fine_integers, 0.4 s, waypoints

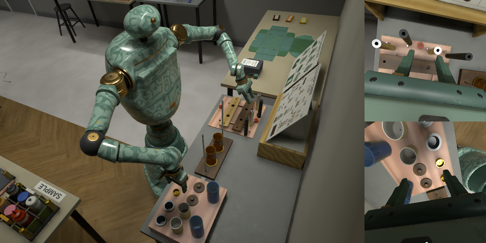R 429 -371 236, -1 1 -100, -100 5 1, 74. L 462 353 188, 47 2 -88, 4 -100 0, 46. Base. Camera 866 -772 1234, -46 53 -72, 82 56 -11
42923,-37105,23576,21649,-22760,-145,7371,46221,35282,18777,-30356,-670,-7656,4600,0,0,0

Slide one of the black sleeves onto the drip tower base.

48201,-48188,15005,17222,-26312,-71,7371,47716,40167,11215,-27345,-5120,-11318,4600,-7,1,-5
